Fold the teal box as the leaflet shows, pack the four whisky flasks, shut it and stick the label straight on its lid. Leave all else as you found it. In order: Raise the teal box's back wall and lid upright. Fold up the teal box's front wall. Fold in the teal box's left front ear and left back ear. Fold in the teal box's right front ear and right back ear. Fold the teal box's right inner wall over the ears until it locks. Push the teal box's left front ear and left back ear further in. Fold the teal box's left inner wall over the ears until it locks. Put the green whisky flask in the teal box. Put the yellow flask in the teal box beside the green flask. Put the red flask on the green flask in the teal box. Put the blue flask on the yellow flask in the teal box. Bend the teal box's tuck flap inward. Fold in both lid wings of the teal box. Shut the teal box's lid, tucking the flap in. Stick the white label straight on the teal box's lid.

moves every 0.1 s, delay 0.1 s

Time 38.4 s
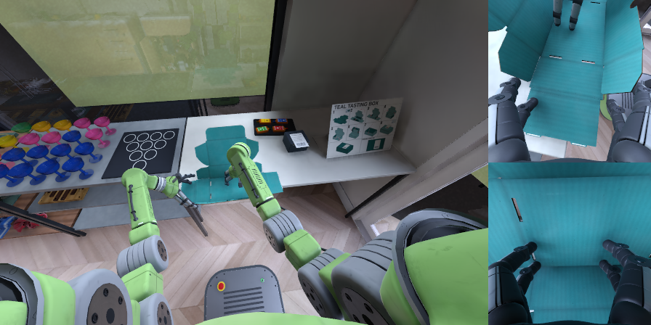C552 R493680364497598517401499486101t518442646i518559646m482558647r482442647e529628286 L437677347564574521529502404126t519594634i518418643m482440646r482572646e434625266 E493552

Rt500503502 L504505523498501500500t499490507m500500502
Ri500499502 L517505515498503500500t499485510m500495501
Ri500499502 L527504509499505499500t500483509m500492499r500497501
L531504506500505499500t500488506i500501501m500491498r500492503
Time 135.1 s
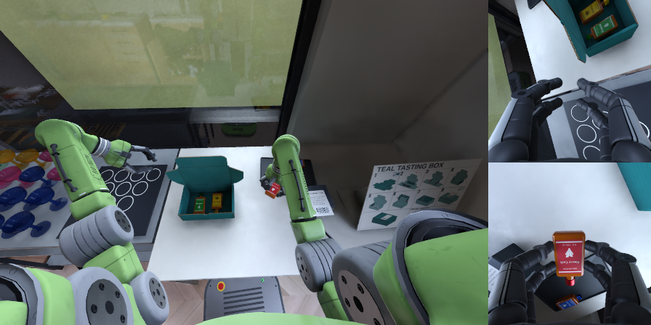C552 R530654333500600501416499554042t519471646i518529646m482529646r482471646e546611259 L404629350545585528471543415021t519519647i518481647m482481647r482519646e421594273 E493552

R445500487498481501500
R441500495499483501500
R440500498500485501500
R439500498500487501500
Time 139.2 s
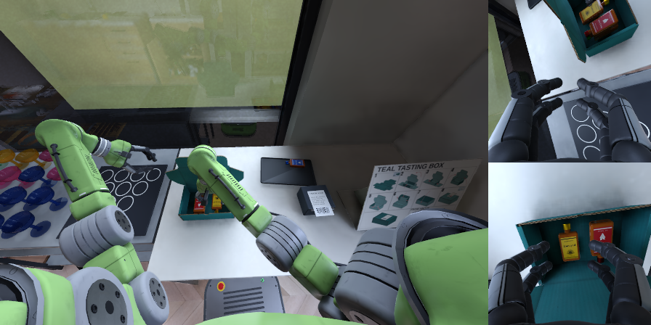C552 R472656326499600501400499509059t519462646i518538646m482538646r482462646e523608271 L404629349545585528471543415021t519519647i518481647m482481647r482519646e422594272 E493552

R569495500499513499500
R569496500500513499500
R569498500500514499500
R569500502499516499500
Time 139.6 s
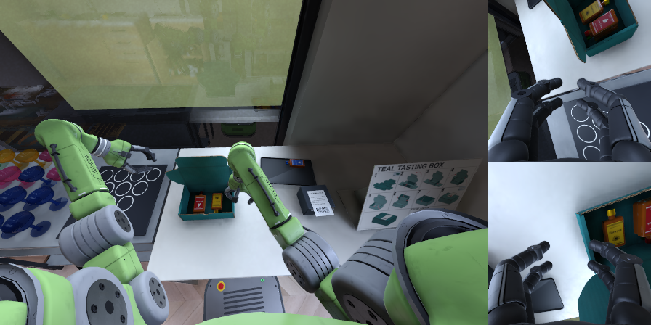C552 R501654326499600501404499527059t519462646i518538646m482538646r482462646e539610262 L404629349545585528471543415021t519519647i518481647m482481647r482519646e421594273 E493552

R567501507499517499500
R562501517500519499500
R556501530500522499500
R552501540500524498500
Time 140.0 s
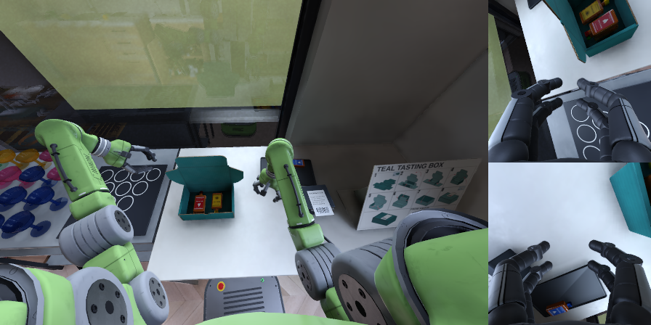C552 R529654332498600500415499552059t519462646i518538646m482538646r482462646e545612258 L404629350545585528471543415021t519519647i518481647m482481647r482519646e421594273 E493552

R550501547500526498500
R548502550500528499500
R546503551501530499500
R545505551502531499500
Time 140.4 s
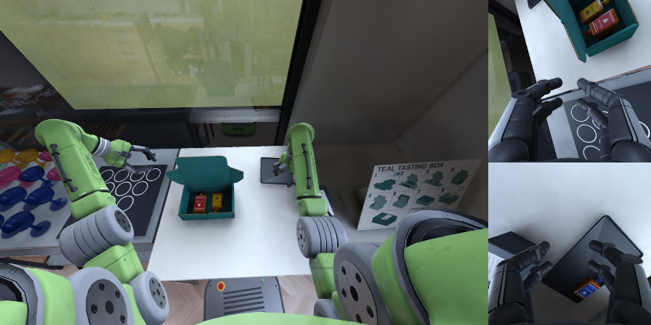C552 R550655352499600498442501582059t519462646i518538646m482538646r482462646e548609274 L404629349545585528471543415021t519519647i518481647m482481647r482519646e421594272 E493552

R544507552502533499500
R540510550502532499500
R534514547502528499500
R525520541502523499500
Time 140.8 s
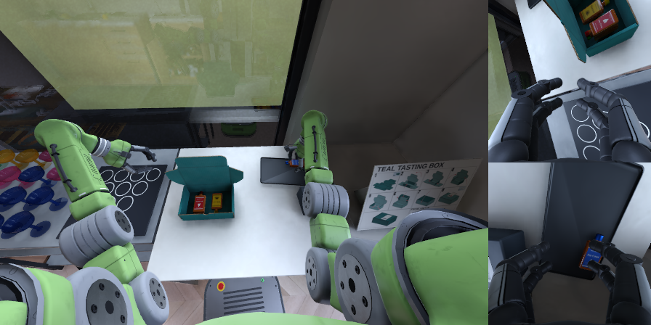C552 R567660374499600499485501599059t519462646i518538646m482538646r482462646e555604296 L404629349545585528471543415021t519519647i518481647m482481647r482519646e421594272 E493552

R516526535502517499500
R508522524502511499500
R503510511
hold
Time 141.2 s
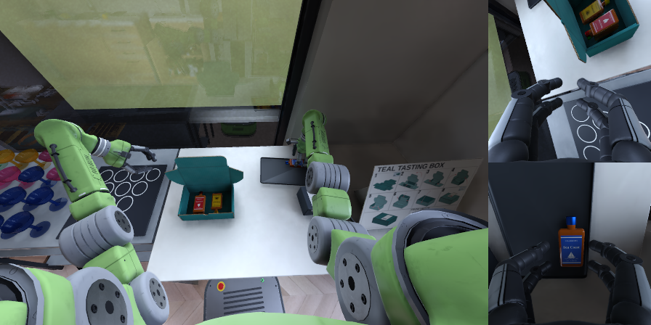C552 R573669387500600499508501600059t519462646i518538646m482538646r482462646e559600311 L404629349545585528471543415021t519519647i518481647m482481647r482519646e421594272 E493552

hold
hold
hold
hold
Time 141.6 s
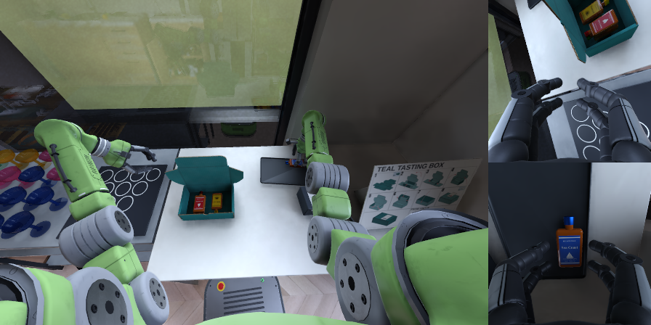C552 R573669387500600500508500600059t519462646i518538646m482538646r482462646e559600311 L404629349545585528471543415021t519519647i518481647m482481647r482519646e421594272 E493552

R500500500
hold
hold
R500500498
hold
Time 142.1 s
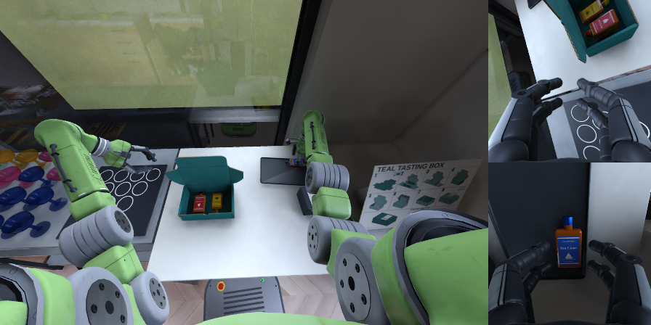C552 R573669387500600500508500600059t519462646i518538646m482538646r482462646e559600311 L404629349545585528471543415021t519519647i518481647m482481647r482519646e421594272 E493552

R500500499t500503500i500497500m500497500r500503500
R501506500500499500500t500508500i500492500m500492500r500508500
R502513500500498500500t500502500i500497500m500497500r500503500
R501515500t500508499i500487498m500487498r500513498
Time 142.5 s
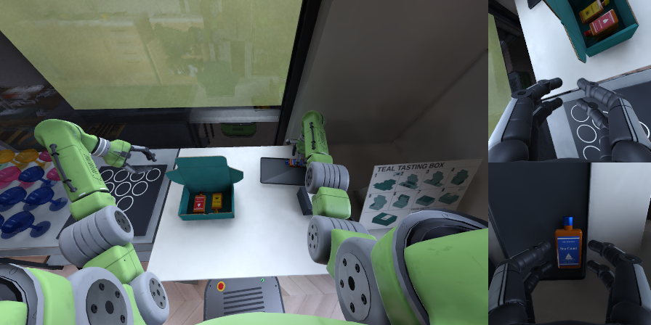C552 R573671388500600500507500600054t519465646i518535646m482535646r482465646e559601312 L404629349545585528471543415021t519519647i518481647m482481647r482519646e421594272 E493552

R500513500t500503500i500497500m500497500r500503500
R500508499t500504501i500496501m500496501r500499501
R500505498t500505499i500493499m500492499r500509499
Rt500514496i500481495m500481495r500522494
